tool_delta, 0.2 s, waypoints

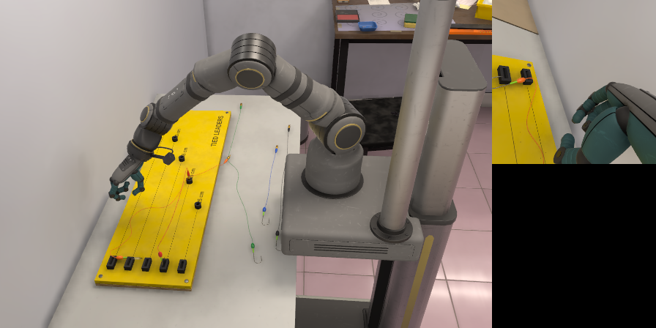R -324 816 898, -2 100 -1, -86 -3 -50, 9, tips 14 23 90, 15 54 91, 5 36 62. Base. Camera 935, -3 63 78, 100 4 0

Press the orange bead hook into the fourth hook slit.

R530526513499498457501t500501500i500502501m500500501 B500500500
